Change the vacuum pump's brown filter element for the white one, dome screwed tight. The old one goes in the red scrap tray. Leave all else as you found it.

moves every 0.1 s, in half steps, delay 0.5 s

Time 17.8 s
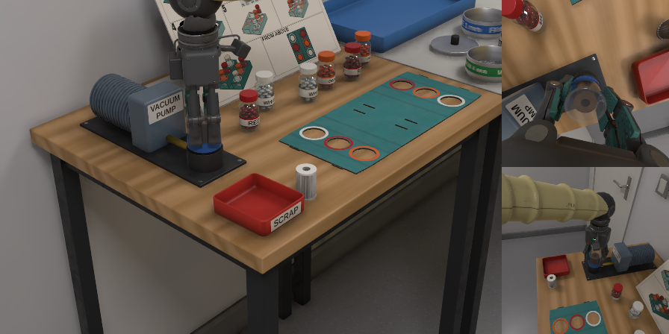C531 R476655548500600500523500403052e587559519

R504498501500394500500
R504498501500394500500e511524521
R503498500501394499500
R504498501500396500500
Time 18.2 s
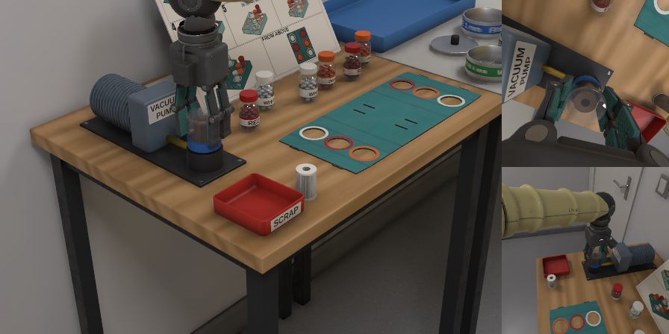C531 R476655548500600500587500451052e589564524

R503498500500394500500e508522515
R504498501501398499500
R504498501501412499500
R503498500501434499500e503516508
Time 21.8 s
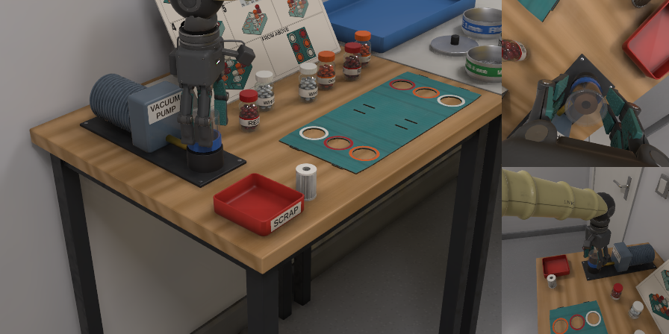C531 R477655548500600500461500408068e585557516

R500502500500608500500
R500500500500608500500
R500498497500608500500e480490465
R500498500501608501500
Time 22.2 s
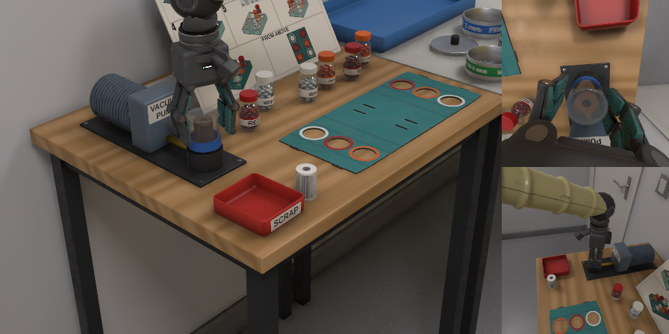C531 R477655548500600500403500477067e580552507

R501500501501608501500
R500500497500608500500
R499498499500608500500e479500464
R500500500501606501500
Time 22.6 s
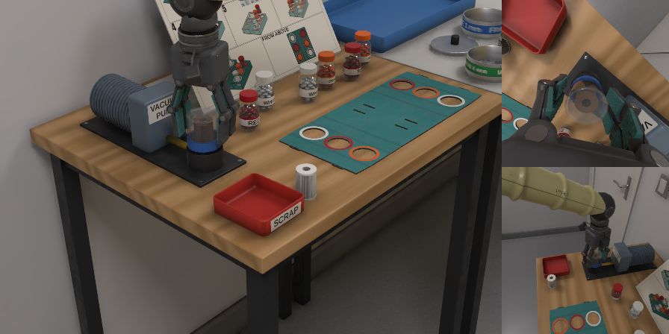C531 R477656548500600500412500548067e576550501

R500500500501594501500
R499498499500576500460
R500500500500544500460
R501502501500514500460
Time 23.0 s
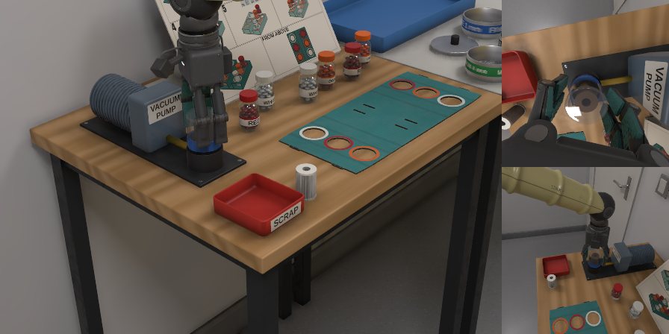C531 R477656548500600500477500597067e571549493

R501500501500502500490
R501500501500496500490
R501500501500468500490
R501500501500434500500
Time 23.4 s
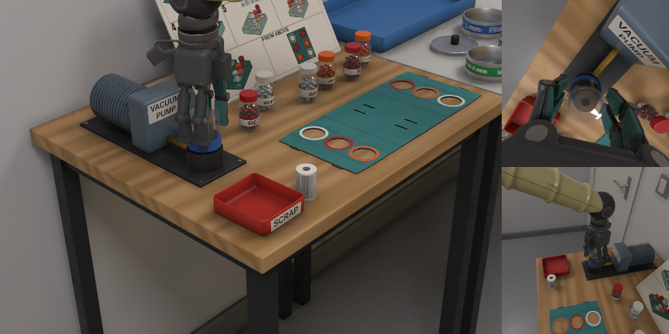C531 R477655548500600500541500591060e567549485

R501500501500410500500e522498537
R503500500501396499500
R503500500501390499500
R503500500501390499500
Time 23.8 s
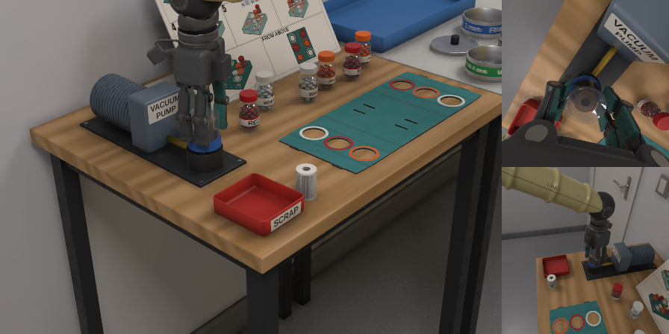C531 R477655548500600500539500592053e567549485

R503500500501390499500e524506544
R503500500501390499500
R503500500501390499500
R503500500500390497500
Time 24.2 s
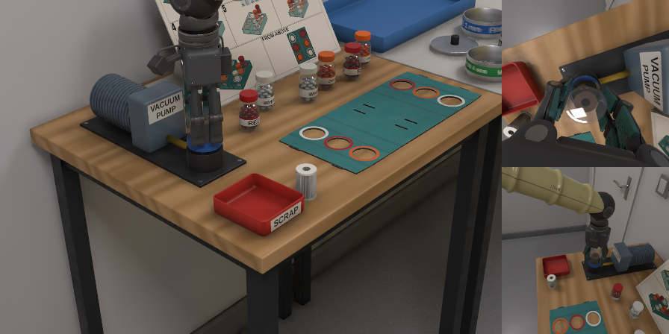C531 R477655548500600500471500596053e571549491

R503500500500390497500
R503500500500390497500e523516540
R503500500500392497500
R504500498500392497500
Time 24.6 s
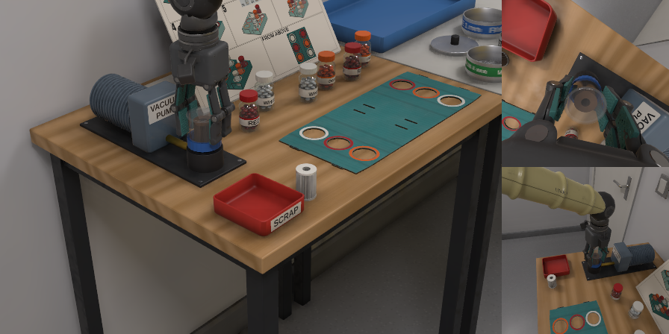C531 R476655548500600500405500532053e577550502

R504500498500390497500
R504500498500390497500e518522533
R504500498501390499500
R506500500501390499500
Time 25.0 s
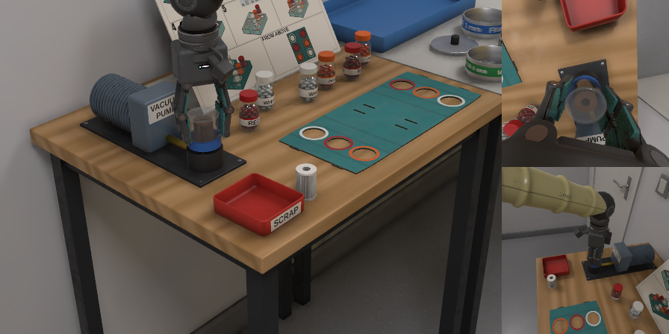C531 R476655548499600500408499461053e581552508

R506500500501390499500e515522528
R503500500501390499500
R504500501501390499500e512526525
R503500500501390499500
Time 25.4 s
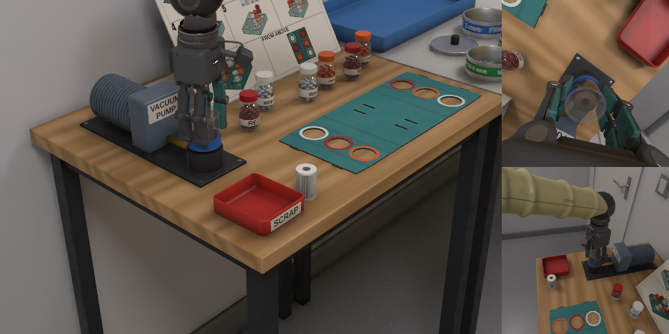C531 R476655548499600500467499406052e585556516

R504500501501392499500
R504500501501394499500e512522519
R504500501501396499500
R504500501501396499500
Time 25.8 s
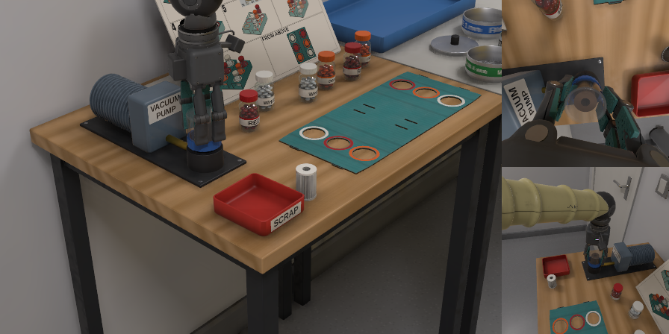C531 R476655548499600499548500412052e588561521

R504500501501396499500e509522517
R504500501501396499500
R504498501501396499500
R503498500501396499500e506522514
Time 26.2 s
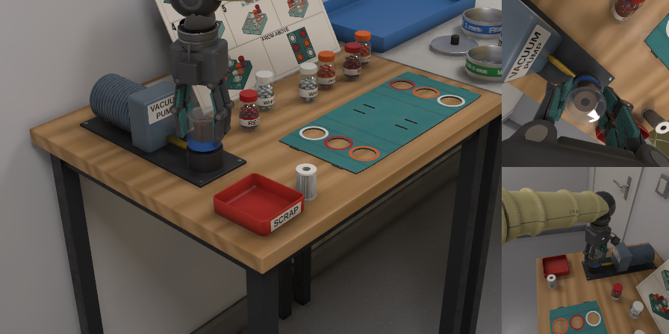C531 R476655548500600500597500475052e590566526

R503496500501402499500
R503492500501416499500
R503490500501442499500
R503494500500474500500
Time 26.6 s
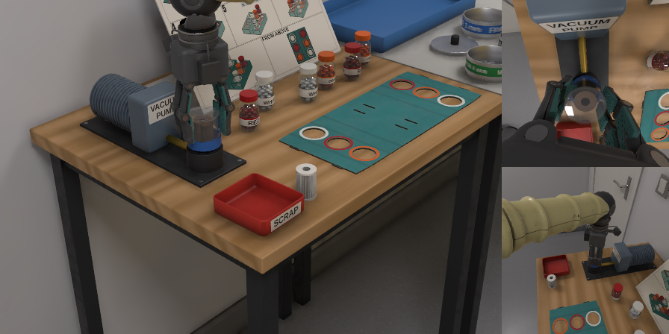C531 R476655548500600500586501551052e592571529

hold
R499500499
hold
hold
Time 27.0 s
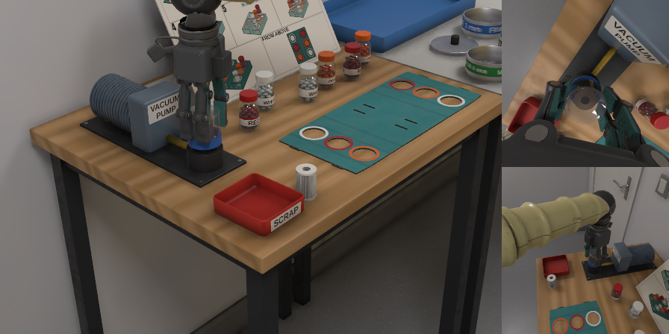C531 R477654548500600500535500594052e594574532

hold
hold
hold
R499480499
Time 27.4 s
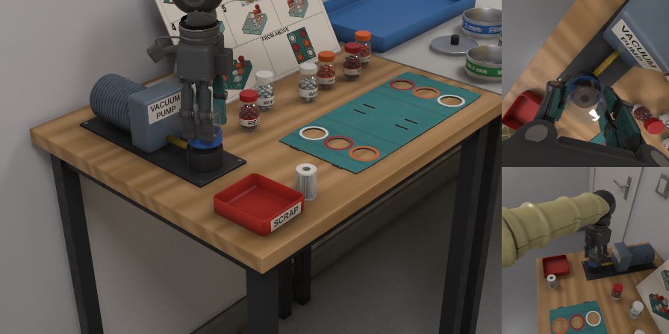C531 R477653548500600500529500596052e594574532

R499462499e503488497
R501444499e503482497
R506436500500504500500
R518442501500520500500
R534456502499540499500
R554474504499560499500
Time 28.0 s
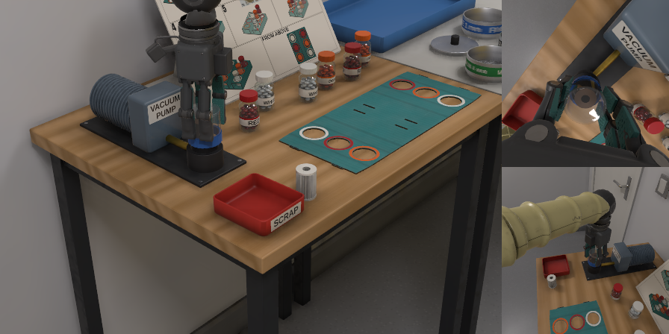C531 R477652548500600500529500596052e594573532

R567490505500576500500e560458523
R577498506500586500500e570458525
R579500506499592499500e570454519
R577506506499590499500e564456513
